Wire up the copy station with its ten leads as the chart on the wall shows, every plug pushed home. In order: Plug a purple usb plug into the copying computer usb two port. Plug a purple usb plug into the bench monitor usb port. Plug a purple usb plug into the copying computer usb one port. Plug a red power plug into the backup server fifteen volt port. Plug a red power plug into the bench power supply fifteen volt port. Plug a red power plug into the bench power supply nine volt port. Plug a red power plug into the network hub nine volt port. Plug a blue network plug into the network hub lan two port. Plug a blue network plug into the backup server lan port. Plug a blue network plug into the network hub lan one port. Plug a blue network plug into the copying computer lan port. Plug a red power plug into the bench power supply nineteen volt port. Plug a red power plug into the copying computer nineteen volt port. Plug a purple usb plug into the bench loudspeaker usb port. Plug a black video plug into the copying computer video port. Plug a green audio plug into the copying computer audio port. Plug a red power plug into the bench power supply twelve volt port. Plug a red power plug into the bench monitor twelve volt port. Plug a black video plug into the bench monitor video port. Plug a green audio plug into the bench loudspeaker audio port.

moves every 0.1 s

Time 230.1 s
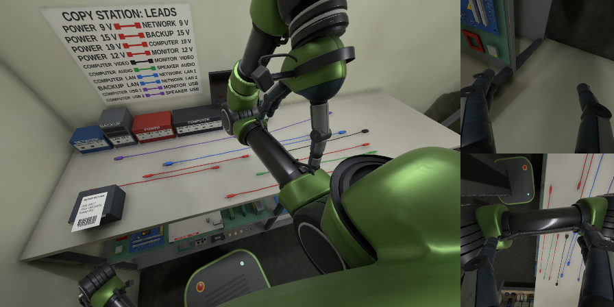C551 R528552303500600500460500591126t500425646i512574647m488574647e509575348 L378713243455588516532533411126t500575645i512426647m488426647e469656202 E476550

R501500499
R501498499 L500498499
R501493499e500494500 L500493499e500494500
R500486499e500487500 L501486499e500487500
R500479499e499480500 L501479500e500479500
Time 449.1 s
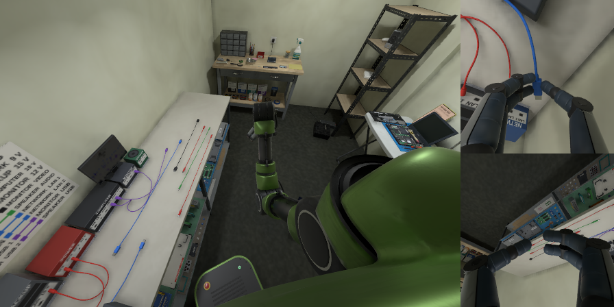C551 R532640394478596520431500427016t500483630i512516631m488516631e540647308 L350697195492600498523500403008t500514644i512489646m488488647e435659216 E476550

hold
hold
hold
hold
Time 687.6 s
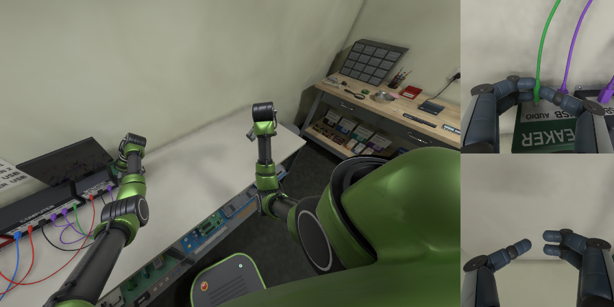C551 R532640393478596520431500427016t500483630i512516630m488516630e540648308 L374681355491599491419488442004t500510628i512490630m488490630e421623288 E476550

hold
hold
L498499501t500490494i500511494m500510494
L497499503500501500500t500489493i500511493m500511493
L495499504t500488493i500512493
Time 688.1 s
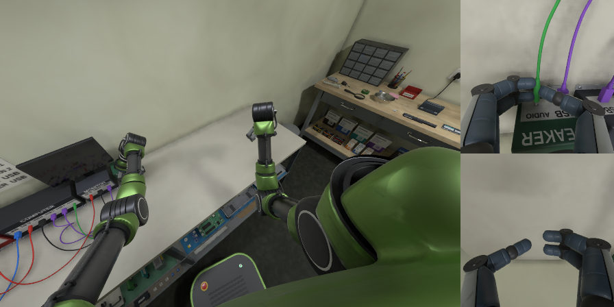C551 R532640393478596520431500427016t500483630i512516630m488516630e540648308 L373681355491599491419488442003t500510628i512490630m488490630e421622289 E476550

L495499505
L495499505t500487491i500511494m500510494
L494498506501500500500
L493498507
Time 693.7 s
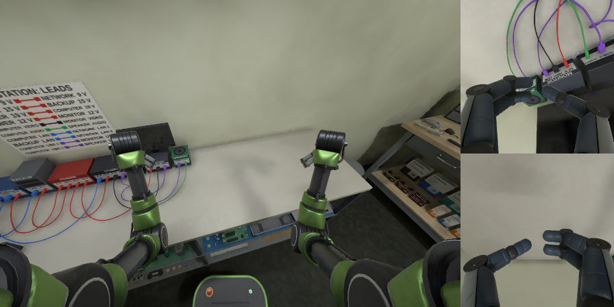C546 R605642359490596528405500468016t500483630i512516630m488516630e573649280 L415641372513596526411500545013t500515629i512485631m488485631e436649290 E504546

E635478
E613482
E579487
hold
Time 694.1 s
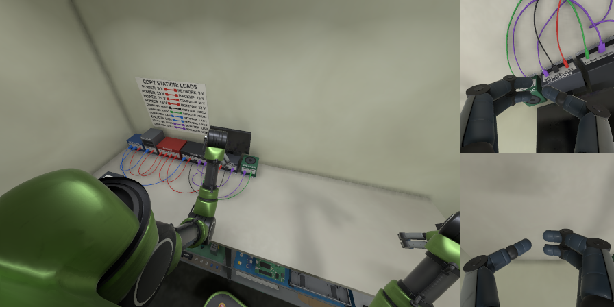C541 R656643290505596529402500518016t500483630i512516630m488516630e589651237 L497643395524596516444500583013t500515629i512485631m488485631e475651312 E533541

hold
hold
hold
hold
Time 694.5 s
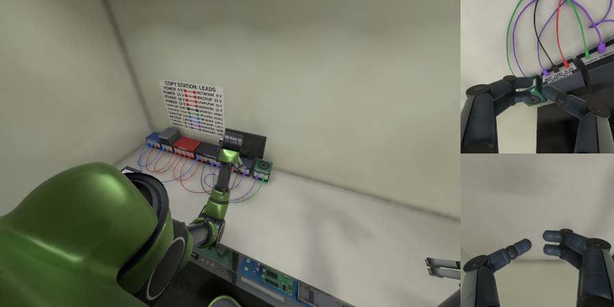C541 R659644279507596529403500525016t500483630i512516630m488516630e589651231 L508644394525596515450500587013t500515629i512485631m488485631e480651314 E537540

hold
hold
hold
hold
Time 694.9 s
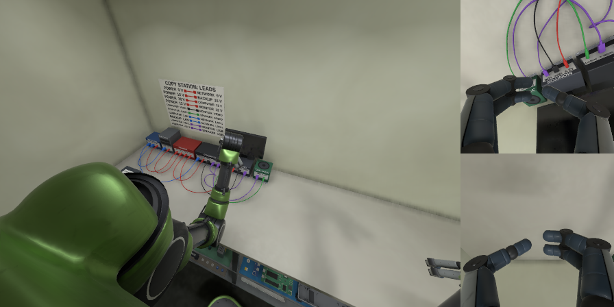C541 R659644279507596529403500525016t500483630i512516630m488516630e589651231 L508644394525596515450500587013t500515629i512485631m488485631e481651314 E537540

hold
hold
hold
hold
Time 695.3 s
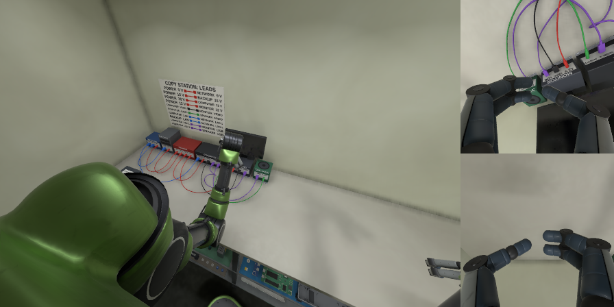C541 R659644279507596529403500525016t500483630i512516630m488516630e589651231 L508644394525596515450500587013t500515629i512485631m488485631e481651314 E537540

done
